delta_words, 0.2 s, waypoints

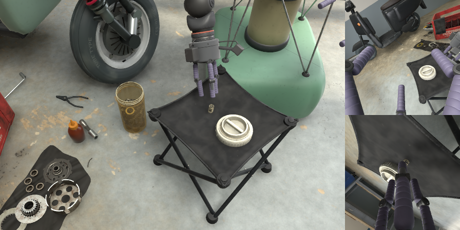R 106 649 582, 15 80 -58, -20 60 77, 38. L 367 395 565, -85 7 -53, -53 -2 85, 102. Camera 970, 0 79 61, 100 0 0

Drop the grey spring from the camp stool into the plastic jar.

R right 4 down 24 near 17 ccw 1 L right 0
